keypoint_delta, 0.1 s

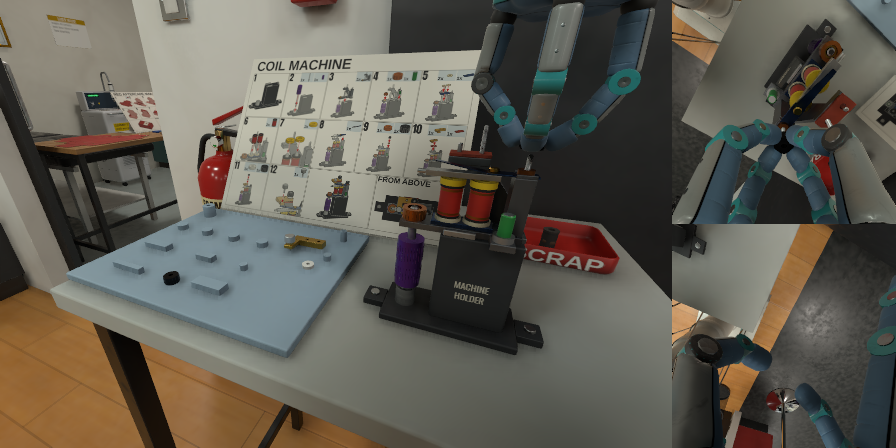R 345 -31 121, 0 100 0, 75 -1 -67, 30, tips 0 -21 111, 94 0 111, 0 22 111, -93 0 111. L 146 30 232, 0 100 -1, -85 1 52, 11, tips 0 12 122, 12 0 122, 0 -12 123, -12 0 122. Base. Head 22 24. Camera 214, 0 41 91, 100 0 0

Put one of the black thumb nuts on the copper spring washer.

R500500500504500497497500503t500500500i503500497m500500500r497500497 L500502500510501494492501505t500495497i494501497m500508496r505501498 B500500500
